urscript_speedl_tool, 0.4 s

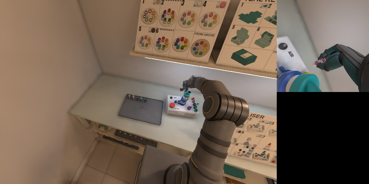R 369 585 540, 25 97 -1, 0 1 100, 7, tips 12 29 105, 20 49 106, 5 49 105. Base. Head 17 49. Camera 735, 0 75 66, 100 0 0

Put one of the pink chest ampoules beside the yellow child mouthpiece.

speedl(in_tool([-0.115, -0.060, 0.052, -0.06, 0.16, -0.22]), a=5)
rq_move(255)
set_thumb([0.000, 0.000, 0.000])
set_index([0.000, -0.002, -0.003])
set_middle([0.000, 0.000, 0.000])
set_base([0.000, 0.000, 0.000])
set_head([0.00, 0.00])
